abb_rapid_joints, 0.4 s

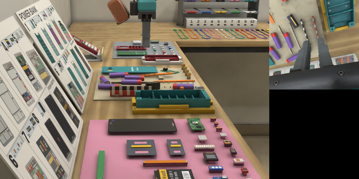R joints 21 17 75 0 87 -32, 785 -271 985, -1 0 -100, -20 98 0, 16. Camera 605 818 1208, 18 -93 -31, -98 -19 1
MoveAbsJ [20.5,17.3,75.4,0.0,87.3,-32.1], vmax, fine, tool0;
g_MoveTo 15.7;

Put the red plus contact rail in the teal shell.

MoveAbsJ [19.3,20.4,79.8,0.3,79.4,-32.0], vmax, fine, tool0;
